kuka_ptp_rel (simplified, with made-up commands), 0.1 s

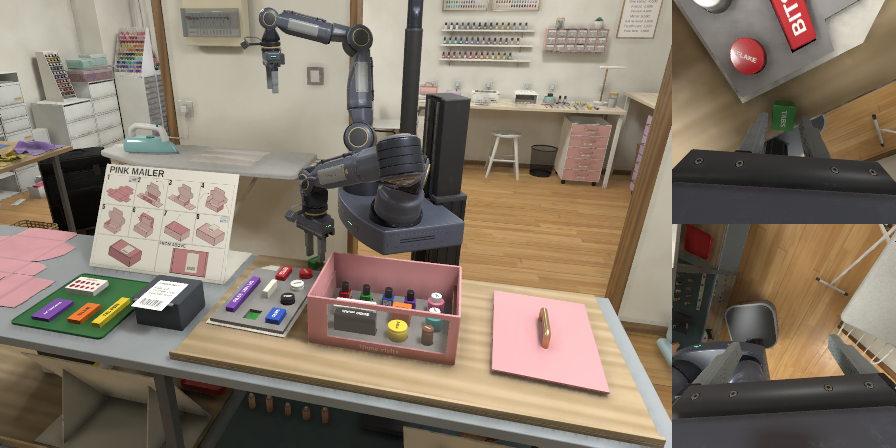R joints 26 -3 24 78 -19 104 -6, 345 -343 433, 0 0 -100, 0 -100 0, 110. L joints -123 -51 -113 131 -81 68 91, 331 220 46, 0 0 -100, 44 -90 0, 39. Torso joints 563. Base. Camera 600 1376 655, -25 -88 -40, -96 27 0

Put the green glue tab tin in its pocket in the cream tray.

R: PTP_REL {A1 -0.02, A2 0.02, A3 0.02, A4 -0.10, A5 -0.01, A6 0.09, A7 0.00}
L: PTP_REL {A1 0.10, A2 -0.60, A3 -0.11, A4 -0.13, A5 -0.43, A6 0.29, A7 0.01}
